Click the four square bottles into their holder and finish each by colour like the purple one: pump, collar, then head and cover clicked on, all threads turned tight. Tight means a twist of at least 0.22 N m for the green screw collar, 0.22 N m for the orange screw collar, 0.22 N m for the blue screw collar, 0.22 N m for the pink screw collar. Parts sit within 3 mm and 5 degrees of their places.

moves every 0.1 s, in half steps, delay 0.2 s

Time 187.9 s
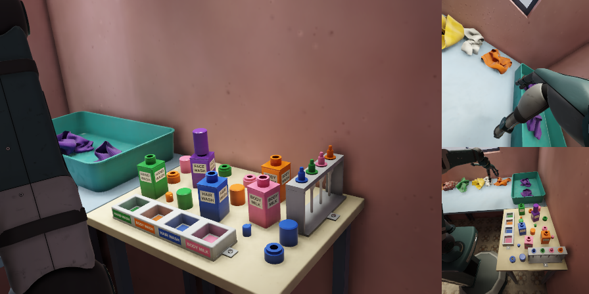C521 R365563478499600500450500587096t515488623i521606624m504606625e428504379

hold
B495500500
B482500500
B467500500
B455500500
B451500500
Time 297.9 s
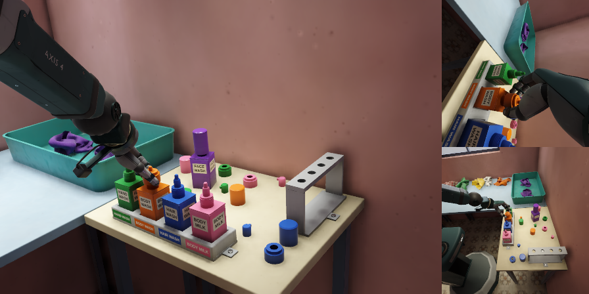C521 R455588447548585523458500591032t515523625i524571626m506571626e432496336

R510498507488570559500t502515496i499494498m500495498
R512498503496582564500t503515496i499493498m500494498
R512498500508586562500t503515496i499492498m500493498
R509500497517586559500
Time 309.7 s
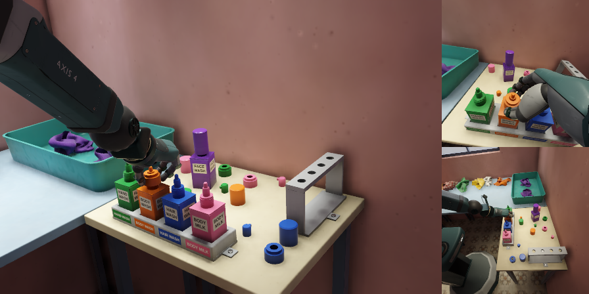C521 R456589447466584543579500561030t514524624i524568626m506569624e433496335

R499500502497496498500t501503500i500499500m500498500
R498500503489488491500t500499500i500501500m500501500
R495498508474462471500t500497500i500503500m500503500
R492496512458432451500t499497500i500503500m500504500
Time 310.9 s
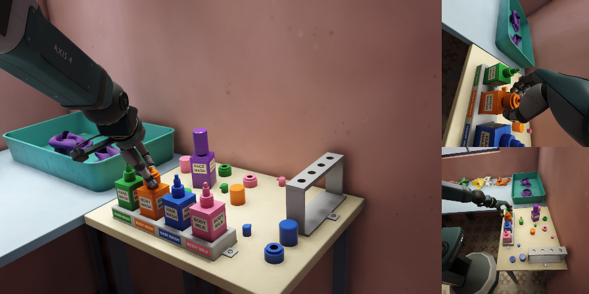C521 R456589447540591514469498595039t515520624i524574626m506574625e433496339

R499502502
R500500500500500500500
hold
Rt500505500i499494500m500495500
R500500500499502502500
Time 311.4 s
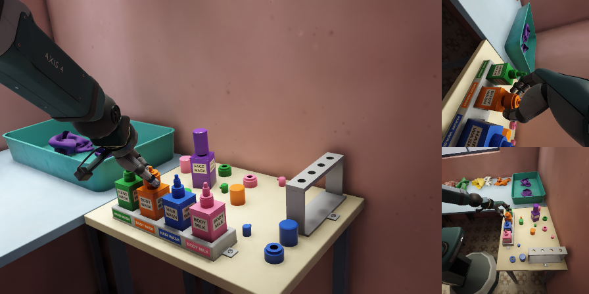C521 R455589447549584524456500590039t515520624i524574626m506574625e432496337

R500500500497504505500t500505500i500494500m500495500
R503498502493514515500t500501500i500499500m500499500
R505498503491526525500t501506499i500497499m500498499
R507498504489548543500t501511497i499495498m500496498
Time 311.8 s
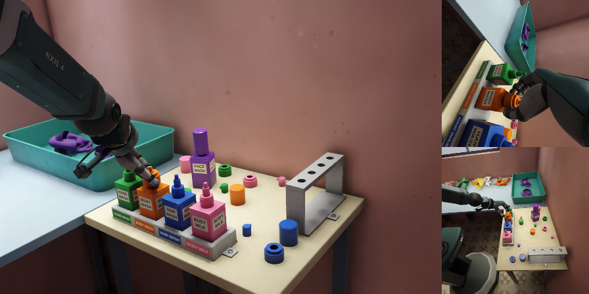C521 R455589447547586521459500591032t515522625i524569626m506570626e432496337

R508496505490570560500t502514497i499493498m500494498
R511498505496582564500
R512500500505586563500
R510500495516586560500m500494499
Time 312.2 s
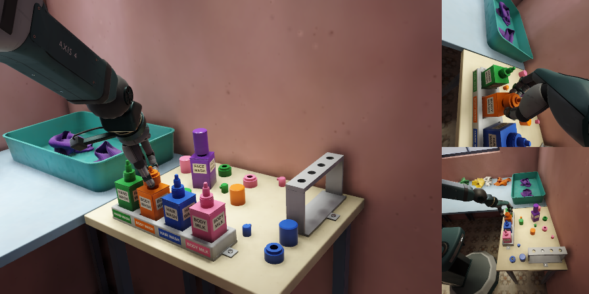C521 R456589448517599501500499600030t514524624i524569625m506570625e433496341

R510502492527586558500
R508504491540582557500
R508506488546572554500
R504504491532542532500
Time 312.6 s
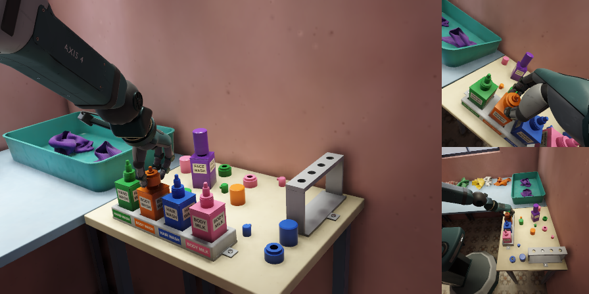C521 R456589447476595519560499580030t514524624i524568625m506570625e434496339

R502502497511514512500
hold
hold
R499500502497496498500t502510498i499495499m500495499
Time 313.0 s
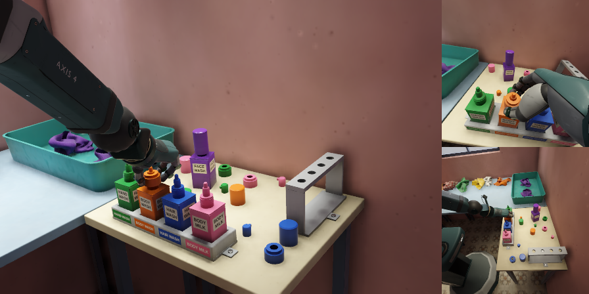C521 R456589447466584543579500561030t515524624i524568625m506570625e433496335

R498498503491488492500t501503500i500498500m500498500
R495498508474462471500t500499500i500501500m500501500
R492496512459432450500t499497500i500503500m500503500
R491496511460416441500t499497500i500504500m500504500
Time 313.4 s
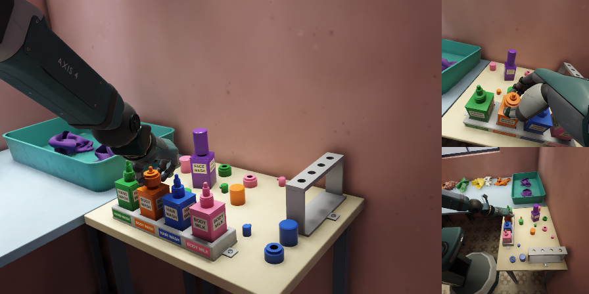C521 R456589447469588535574500567031t515523624i524569625m506570625e433496336

R490496508471410438500
R489498502483408434500m500501500
R487500499494408432500i500501500
R487504494509412427500
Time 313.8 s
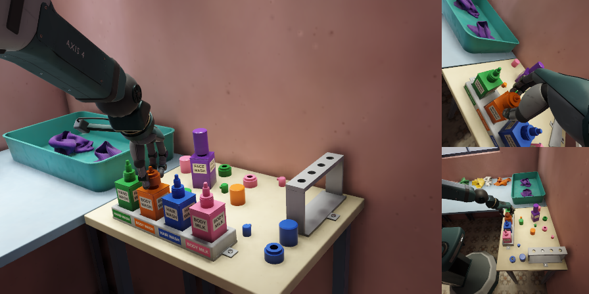C521 R456589447497600501528499596037t515520625i524572626m506573625e434497341

R488504492517422430500
R493502493512454455500
R497500498505484484500
hold
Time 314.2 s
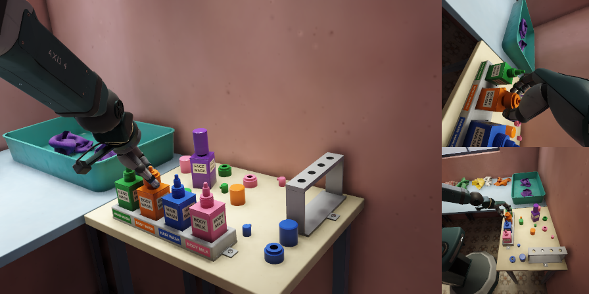C521 R455589447547586521459500591038t515520625i524573626m506574625e432496337

hold
R500500500499502502500t500506500i500494500m500495500
R500500500497504505500
R502500501493514515500t500506500i500494500m500495500
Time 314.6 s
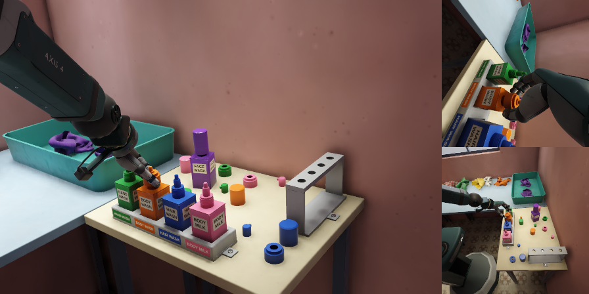C521 R455589447549584524457500590038t515520625i524573626m506573625e432496336

R504498505491526525500t501503499i500498499m500499500
R507498507488548545500t501508498i499496499m500498499
R510498507490570560500t502513497i499494498m500496498
R512498503496582564500t502514497i499493498m500495498
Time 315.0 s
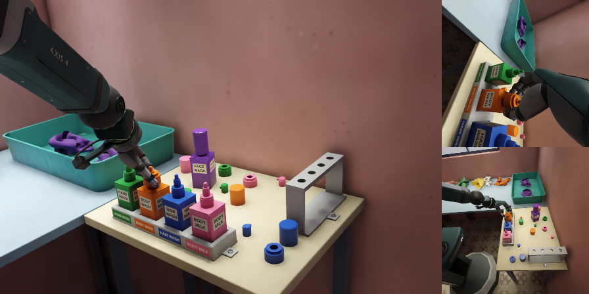C521 R455589447538591512471500596032t514523625i524569626m506570625e432496338

R510498499505586563500t503514497m500494498
R509500497518586561500m500495499
R510502492527586558500
R507504490540580557500
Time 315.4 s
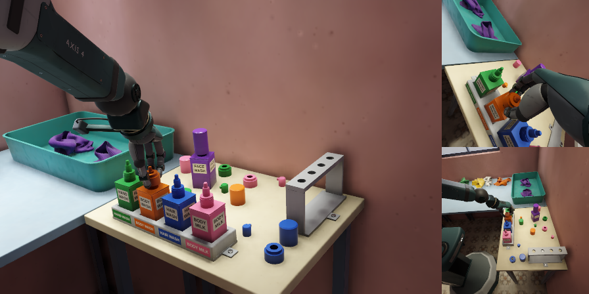C521 R456589448494600502532500595030t514524624i524569625m507569624e434497342

R507506490546570554500
R504504491530544534500
R502502497511514512500
hold
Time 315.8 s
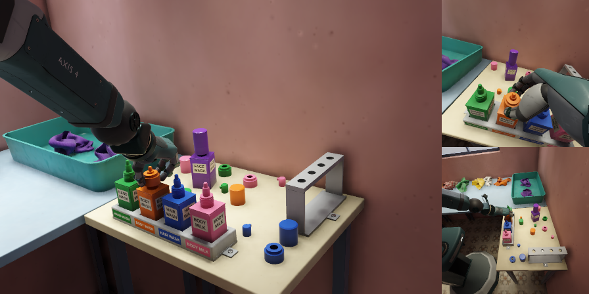C521 R456589447467585540577500563030t514524624i524569625m507570624e433496336

hold
R500500500497496498500t502510498i499495499m500496499
R498500503491488492500t501503500i500498500m500499500
R495498508474462471500t500499500i500501500m500501500
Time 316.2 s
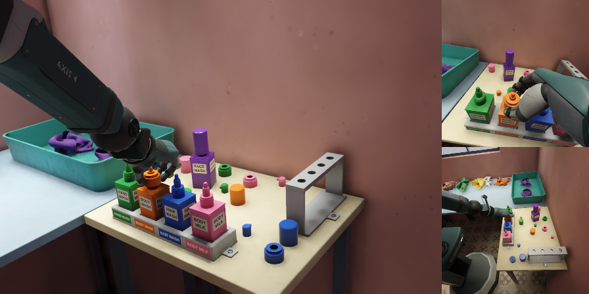C521 R456589447467584543579500562030t514524624i524569625m507570624e433496335

R492496512458432451500t499497500i500503500m500503500
R491496511460416441500m500503500
R490496508471410438500i500502500
R489498502485408435500t500499500i500502500
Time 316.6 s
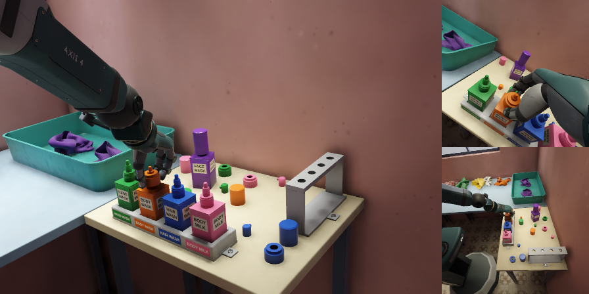C521 R456589447482598512552499586035t514522624i524571625m507572624e434496339

R487502499496408433500t501499500
R487504494509412427500m500500501
R488504492517422430500m500501501
R493502493512454455500i499500500
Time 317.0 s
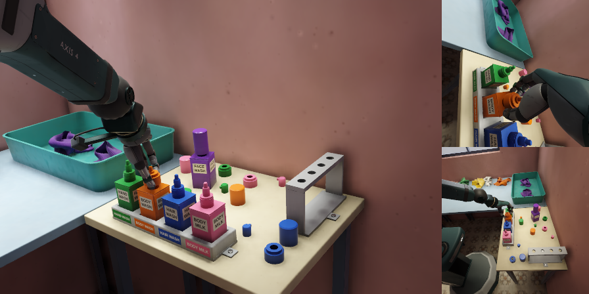C521 R456589447528596506484499599038t514520624i524573625m507573625e433496341

R497500498504484483500
hold
R497500501500500500500
hold
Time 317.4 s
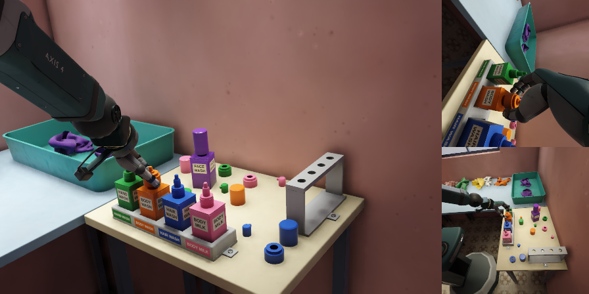C521 R455589447549584524456500590038t515520624i524573625m507574625e432496337

R500500500t500505500i500495500m500495500
R503500499499502502500
R502500501498506506500t500505500i500495500m500495500
R502500501496514514500t500502500i500499500m500499500
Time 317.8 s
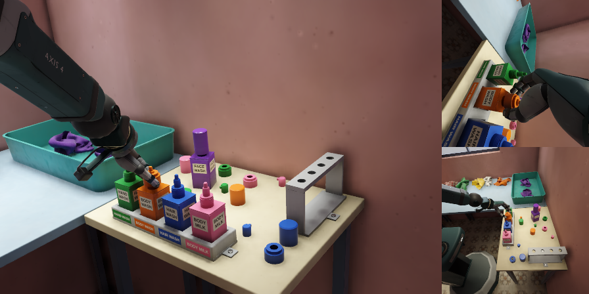C521 R455589447549584524456500590034t515522624i524571625m507572626e432496337

R505498503491524525500t501507498i500497499m500497498
R508498505488548545500t502512497i500495499m499495498
R510498507490570560500t502514497i499494499m499494498
R511496505496582564500i499493498m499493498
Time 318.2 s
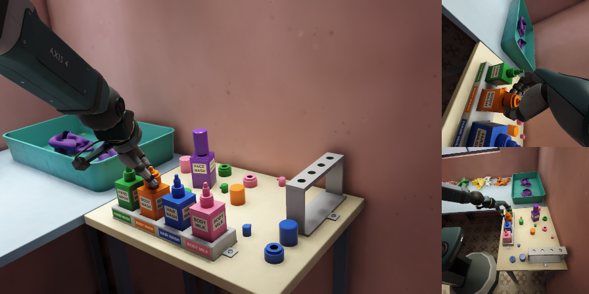C521 R455589447538591513471499596032t515523624i524570625m507570625e432496338

R512498500505586563500
R509500497516586560500
R509502494527584558500m500495499
R507504490540580557500
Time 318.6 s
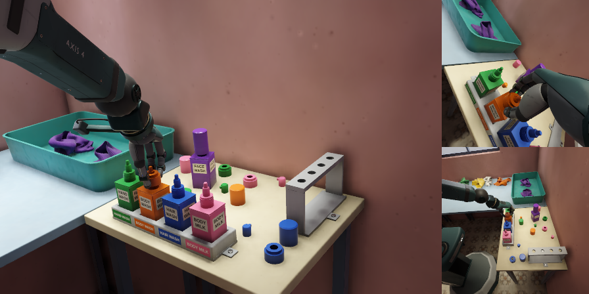C521 R456589448494600502532500595030t514524624i524569625m506569624e434497342

R506506487546572554500
R504504491530544534500
R502502497511514512500
hold
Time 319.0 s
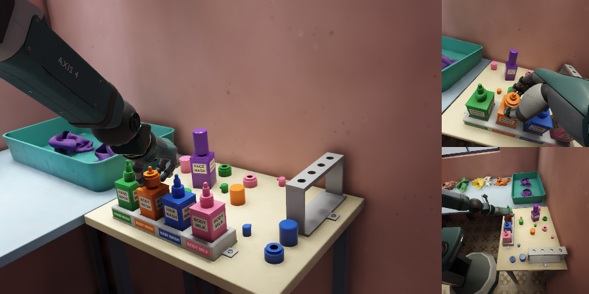C521 R456589447467585540578500563030t514524624i524569625m506569624e433496336

hold
R499500502497496498500t502510498i499495499m500496499
R498500503491488492500t501503500i500498500m500499500
R495498508474462471500t500499500i500501500m500501500
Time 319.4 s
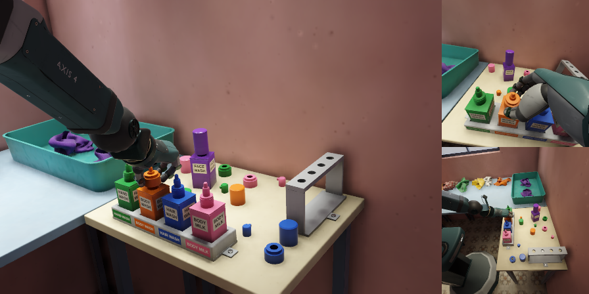C521 R456589447467584543579500561030t514524624i524569625m506569624e433496335

R492496512458432451500t499497500i500503500m500503500
R491496511460416441500i500503500m500503500
R490496508471410438500
R489498502485408435500t500499500
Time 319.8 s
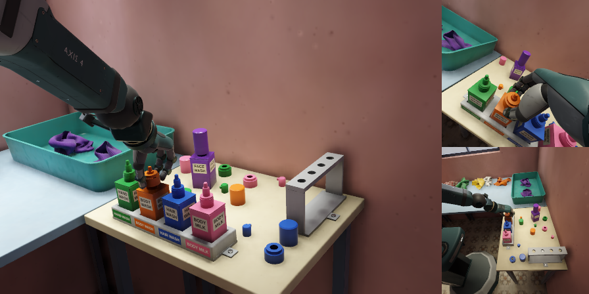C521 R456589447482598512552499586035t514521624i524571625m506571624e434496339

R486502500496408433500i500501500
R487504494509412427500t501499500
R488504492518422428500m500501501
R493502493513452454500
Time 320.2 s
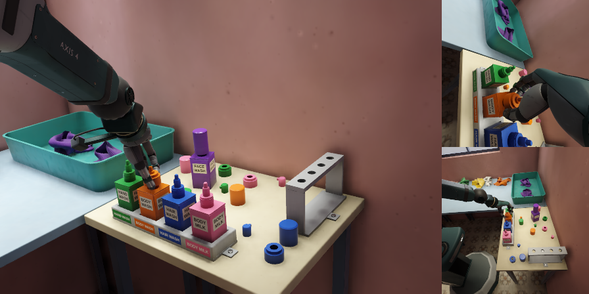C521 R456589447522598502493499600037t514520624i524573625m506573625e433496341

hold
hold
hold
R498500499499502502500t500505500i500495500m500495500
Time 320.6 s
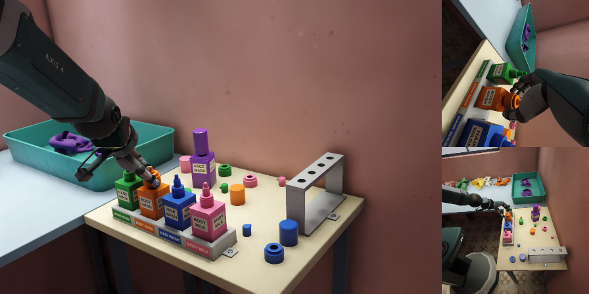C521 R455589447549584524456500590039t515520624i524573625m506574625e432496337

R500500500497504505500
R502500501493512515500t500505500i500495500m500495500
R504498505491526525500t500501500i500499500m500499500
R507496507488548545500t501506499i499497499m500497499
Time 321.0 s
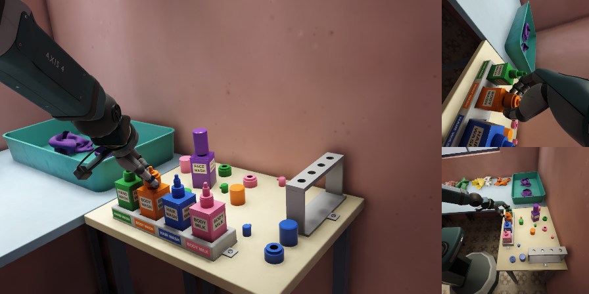C521 R455589447547586521459500591033t515522625i524570626m506570626e432496337

R510496507490570560500t502511498i499495499m500495498
R512498503496582564500t502514497i499494499m500494498
R512498500505586563500
R509500497516586560500t502514497i499492498m500494498
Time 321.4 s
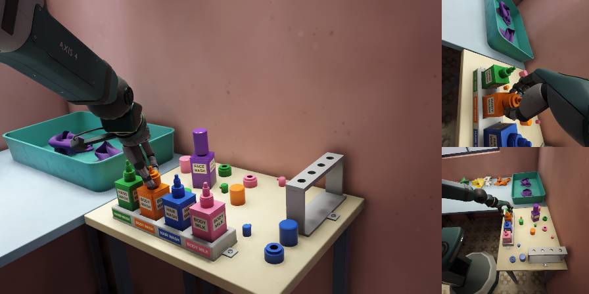C521 R456589448517598501499499600030t514524624i524569625m506569625e433496341

R510504492527586558500
R509504489540582557500i499493498
R508506488546572554500
R504504491532542532500
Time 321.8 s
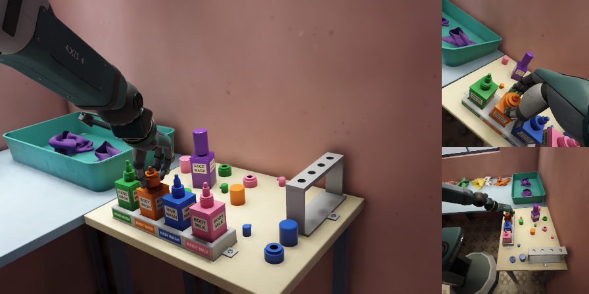C521 R456589447476595519560500580029t514524624i524568625m506569624e434496340

R500502496511514512500
hold
hold
R499500502498496496500t502511498i499495499m500496500
